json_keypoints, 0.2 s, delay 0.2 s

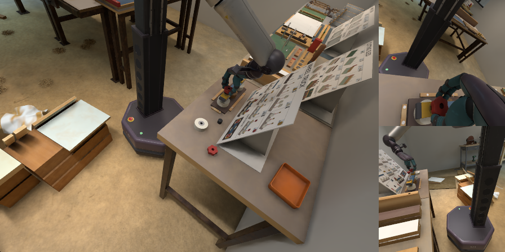R 486 22 923, 1 1 -100, -95 31 -1, 31, tips 16 23 124, 24 68 126, 6 69 126, -10 43 56, -22 42 51. Base. Camera 794 -558 1412, -39 49 -78, 62 76 17
{"arm": {"points": [484.9, 21.5, 1042.7, 510.0, 14.3, 922.9, 461.9, 30.1, 922.6], "thumb": [15.9, 23.0, 124.3], "index": [24.4, 68.0, 125.6], "middle": [6.4, 69.1, 126.0], "ring": [-10.3, 43.0, 56.2], "little": [-22.0, 41.5, 50.8]}, "base": [0.0, 0.0, 0.000]}

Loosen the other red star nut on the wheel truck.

{"arm": {"points": [486.8, 23.6, 1043.0, 502.6, 32.3, 923.1, 471.0, 15.4, 923.0], "thumb": [16.9, 46.3, 117.6], "index": [22.7, 56.9, 122.7], "middle": [6.0, 57.9, 122.5], "ring": [-10.7, 42.5, 55.8], "little": [-21.6, 41.5, 50.7]}, "base": [0.0, 0.1, 0.000]}
